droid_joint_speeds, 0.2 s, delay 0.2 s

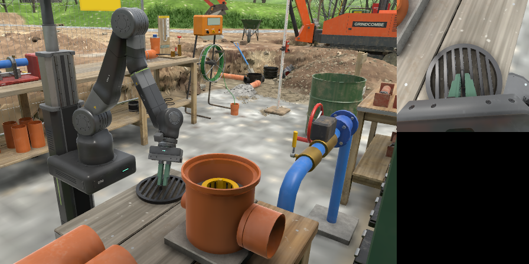R joints -15 36 118 -58 35 131, 480 -37 30, 21 -45 -87, -90 -43 0, 9. Torso joints 387. Base. Camera 1155 -741 577, -56 75 -35, 80 60 1

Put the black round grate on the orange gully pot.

[-0.08, -0.30, -0.12, 0.45, 0.30, -0.50, 1.00, 0.000, 0.000, 0.000, 0.00]
